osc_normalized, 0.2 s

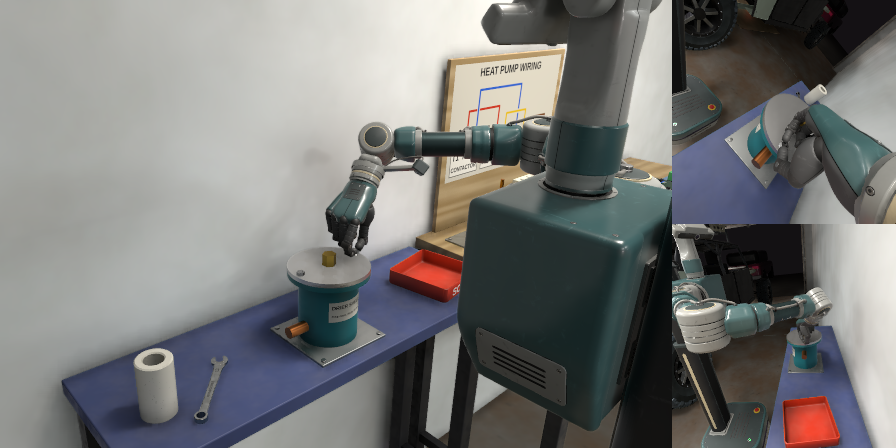R 506 -136 930, -1 5 -100, -31 95 5, 2, tips 18 34 106, 19 58 108, 7 45 63, -10 42 56, -22 42 50. Camera -198 606 1407, 66 -65 -38, -69 -72 2

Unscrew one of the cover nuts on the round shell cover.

[-0.006, 0.004, 0.001, 0.002, 0.000, 0.642, 1.00, 0.000, 0.000, 0.000, 0.000, 0.000, 0.000, 0.000, 0.000, 0.000, 0.000, 0.000, 0.000, 0.000, 0.000, 0.000]
